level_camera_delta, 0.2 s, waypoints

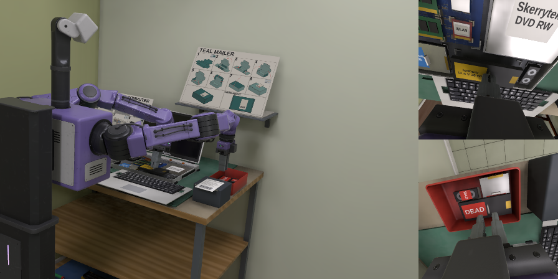R 119 576 1716, -1 100 0, -43 0 -90, 16. L -182 606 1748, -11 97 -24, 90 0 -44, 2. Base. Camera 1486, 3 26 97, 100 -10 0

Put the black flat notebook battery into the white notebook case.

R500500500 L501513500499500500498 B500500500
